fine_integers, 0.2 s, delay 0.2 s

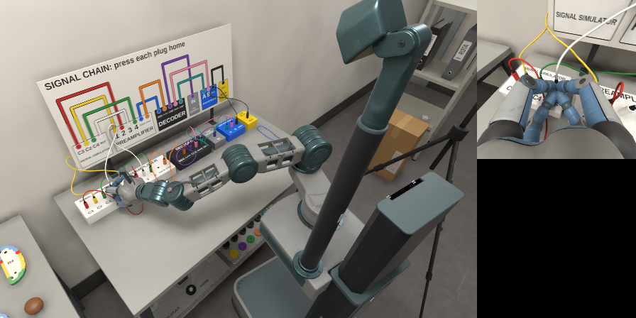R 553 571 78, 77 46 -44, 12 -78 -61, 5, tips 0 -14 155, 13 0 155, 0 10 153, -9 0 153. Base. Camera -282 600 965, 59 -41 -70, -53 -85 6
55257,57050,7774,-22220,2289,-11085,459,0,-1378,15533,1340,0,15501,0,981,15316,-908,0,15305,0,0,0

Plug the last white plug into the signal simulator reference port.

55268,57072,7442,-22215,2284,-11084,0,0,-78,14733,-756,0,14103,0,-719,14216,792,0,14205,11,0,0
